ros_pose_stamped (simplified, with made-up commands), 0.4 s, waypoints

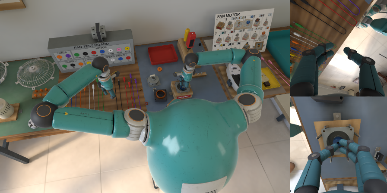R 390 -102 84, 2 1 -100, 100 1 2, 1, tips 0 -9 145, 12 10 146, -12 9 147. L 315 347 202, -2 0 -100, -87 -50 2, 25, tips 0 22 146, 12 -21 147, -12 -20 147. Base. Camera -254 233 1068, 52 -7 -85, -15 -99 -1
right_pose: {position: {x: 0.3903, y: -0.1017, z: 0.0844}, orientation: {x: 0.702, y: 0.712, z: 0.010, w: 0.003}}
right_gripper: {position: 0.0012}
right_thumb: {thumb_x: 0.0000, thumb_y: -0.0088, thumb_z: 0.1451}
right_index: {index_x: 0.0115, index_y: 0.0098, index_z: 0.1465}
right_middle: {middle_x: -0.0115, middle_y: 0.0094, middle_z: 0.1467}
left_pose: {position: {x: 0.3152, y: 0.3467, z: 0.2025}, orientation: {x: 0.865, y: -0.501, z: -0.007, w: 0.006}}
left_gripper: {position: 0.0248}
left_thumb: {thumb_x: 0.0000, thumb_y: 0.0215, thumb_z: 0.1458}
left_index: {index_x: 0.0115, index_y: -0.0206, index_z: 0.1470}
left_middle: {middle_x: -0.0115, middle_y: -0.0201, middle_z: 0.1469}
base: {forward: 0.0000, left: 0.0000, turn_left: 0.000}

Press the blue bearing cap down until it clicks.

right_pose: {position: {x: 0.3897, y: -0.0983, z: 0.0760}, orientation: {x: 0.702, y: 0.712, z: 0.010, w: 0.003}}
right_gripper: {position: 0.0000}
right_thumb: {thumb_x: 0.0000, thumb_y: -0.0060, thumb_z: 0.1449}
right_index: {index_x: 0.0115, index_y: 0.0058, index_z: 0.1464}
right_middle: {middle_x: -0.0115, middle_y: 0.0044, middle_z: 0.1467}
left_thumb: {thumb_x: 0.0000, thumb_y: 0.0216, thumb_z: 0.1459}
left_index: {index_x: 0.0115, index_y: -0.0200, index_z: 0.1464}
left_middle: {middle_x: -0.0115, middle_y: -0.0193, middle_z: 0.1463}
base: {forward: 0.0000, left: 0.0001, turn_left: 0.000}
